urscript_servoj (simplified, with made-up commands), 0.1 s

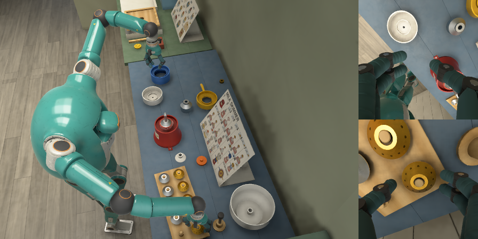R joints 79 53 -92 54 103 -65 26, 571 -366 49, 1 1 -100, 98 -19 1, 63, tips 0 -41 146, 12 39 147, -12 39 147. L joints 117 108 -99 117 -71 91 4, 332 422 324, 0 1 -100, 91 -42 0, 33, tips 0 25 145, 12 -25 146, -12 -24 146. Torso joints 486. Base. Camera 568 -881 1470, -6 63 -78, 100 5 -4
right: servoj([1.3855, 0.9260, -1.6126, 0.9474, 1.8005, -1.1397, 0.4514])
right: rq_move(127)
right: set_thumb([0.000, -0.041, 0.146])
right: set_index([0.012, 0.039, 0.147])
right: set_middle([-0.012, 0.039, 0.147])
left: servoj([2.0334, 1.8935, -1.7364, 2.0363, -1.2428, 1.5921, 0.0730])
left: rq_move(189)
left: set_thumb([0.000, 0.025, 0.145])
left: set_index([0.012, -0.025, 0.146])
left: set_middle([-0.012, -0.024, 0.146])
set_torso([0.486])
set_base([0.000, 0.000, 0.0000])

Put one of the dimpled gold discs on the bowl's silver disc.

right: servoj([1.3583, 0.8956, -1.6054, 0.9041, 1.7951, -1.1216, 0.4341])
right: rq_move(137)
right: set_thumb([0.000, -0.037, 0.146])
right: set_index([0.012, 0.035, 0.147])
right: set_middle([-0.012, 0.035, 0.147])
left: rq_move(188)
left: set_middle([-0.012, -0.025, 0.146])
